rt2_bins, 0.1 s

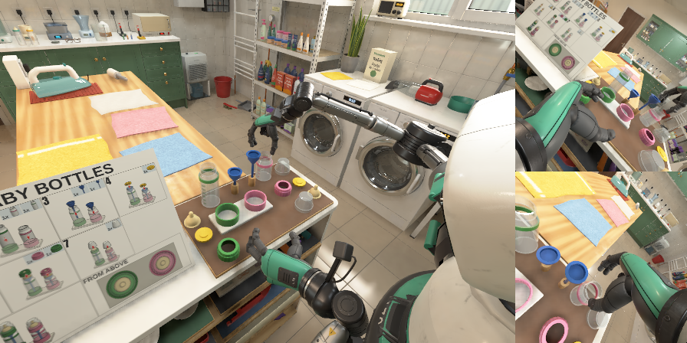R 585 -325 1001, 1 0 -100, 100 3 1, 61, tips 15 9 125, 24 85 125, 7 85 125, -10 40 66, -21 39 60. L 365 -85 958, 60 -73 -34, -77 -63 0, 70, tips 15 -4 125, 24 -89 126, 6 -90 126, -10 -40 66, -21 -39 60. Base. Camera 198 234 1420, 46 -64 -61, -78 -62 6

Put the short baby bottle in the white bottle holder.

0 126 127 126 128 128 128 93 128 128 128 128 128 128 128 128 128 128 128 128 128 128 128 128 128 128 128 128 128 68 128 128 128 128 128 128 128 128 128 128 128 128 128 128 128 128 128 128
